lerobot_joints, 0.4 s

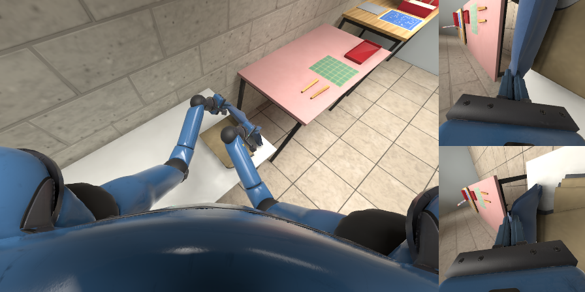R joints -31 9 101 -51 -92 -24, 548 -137 189, 56 -58 -60, -42 43 -80, 7. L joints -8 25 78 34 -61 47, 704 14 190, 55 -58 -60, -41 44 -80, 7. Torso joints 738. Base. Head 5 62. Camera 95 5 845, 47 4 -88, 9 -100 0
{"right_j1.pos": -31.1, "right_j2.pos": 8.6, "right_j3.pos": 101.4, "right_j4.pos": -51.4, "right_j5.pos": -92.2, "right_j6.pos": -23.6, "right_grip.pos": 8, "left_j1.pos": -8.3, "left_j2.pos": 25.2, "left_j3.pos": 77.8, "left_j4.pos": 33.9, "left_j5.pos": -61.3, "left_j6.pos": 46.8, "left_grip.pos": 8, "t1.pos": 737.9, "forward.pos": 0.0, "left.pos": 0.0, "turn_left.pos": 0.0, "pan.pos": 4.9, "tilt.pos": 62.0}

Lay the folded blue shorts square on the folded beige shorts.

{"right_j1.pos": -35.0, "right_j2.pos": 7.3, "right_j3.pos": 99.2, "right_j4.pos": -54.0, "right_j5.pos": -92.6, "right_j6.pos": -18.2, "right_grip.pos": 6, "left_j1.pos": -6.4, "left_j2.pos": 21.1, "left_j3.pos": 80.0, "left_j4.pos": 37.3, "left_j5.pos": -59.6, "left_j6.pos": 43.0, "left_grip.pos": 5, "t1.pos": 738.0, "forward.pos": 0.1, "left.pos": 0.1, "turn_left.pos": 0.0, "pan.pos": 4.9, "tilt.pos": 62.0}
